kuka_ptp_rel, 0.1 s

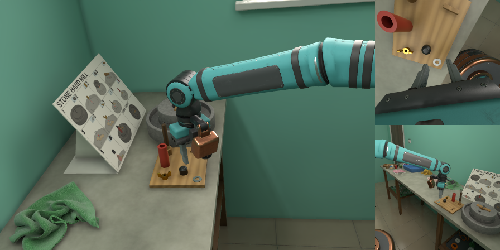R joints 6 6 102 0 73 -145, 699 -68 84, 0 -1 -100, -65 -76 1, 44. Camera 305 755 736, 38 -77 -51, -92 -38 -10

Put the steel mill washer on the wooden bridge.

PTP_REL {A1 -0.12, A2 -0.04, A3 0.52, A4 0.02, A5 -0.68, A6 -0.09}
